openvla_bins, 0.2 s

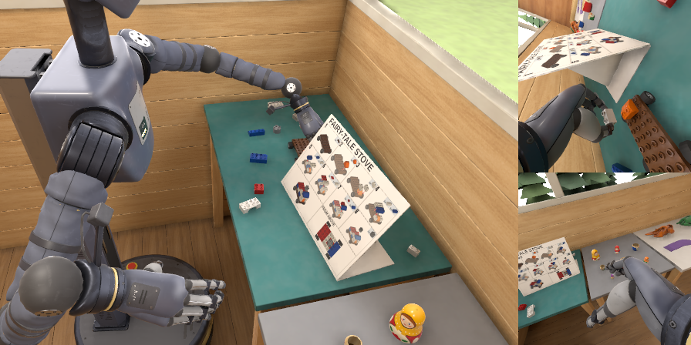R -122 179 662, 21 10 97, 93 28 -23, 96, tips 15 -12 123, 21 106 124, 4 106 125, -13 107 122, -28 104 102. L 207 -103 1413, 44 60 67, -20 -66 72, 15, tips 13 -26 124, 16 -67 125, 6 -45 63, -10 -43 56, -22 -42 51. Base. Camera 1723, 5 -74 -67

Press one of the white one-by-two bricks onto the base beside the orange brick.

128 128 128 128 128 128 255 128 128 128 128 128 128 128 128 128 128 128 128 128 128 128 127 130 129 128 128 128 1 129 127 128 128 128 128 128 128 128 128 128 128 128 128 128 128 128 128
